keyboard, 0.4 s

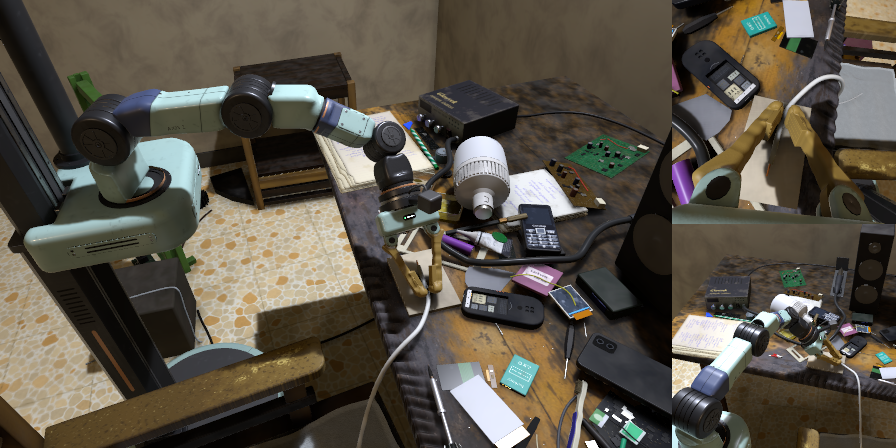R 91 519 468, 22 71 -67, -97 10 -21, 5. Camera 548, -5 64 77, 100 8 0

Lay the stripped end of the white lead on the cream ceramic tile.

> z17
